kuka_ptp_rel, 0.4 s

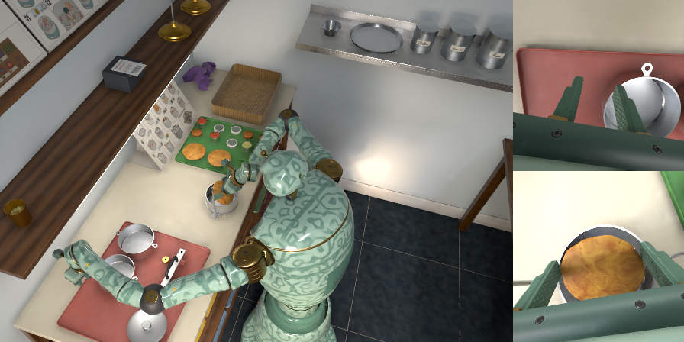R joints 109 32 -110 129 67 -84 118, 493 -68 93, 60 19 -78, 30 -96 -1, 102. L joints 87 63 -63 61 108 -103 -145, 589 566 121, 23 4 -97, 13 -99 -1, 40. Torso joints 240. Base. Camera -304 800 1556, 38 -54 -75, -79 -61 4

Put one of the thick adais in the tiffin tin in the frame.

R: PTP_REL {A1 -3.24, A2 -0.35, A3 -1.11, A4 -1.14, A5 -4.02, A6 0.36, A7 0.52}
R: GRIP(99.0)
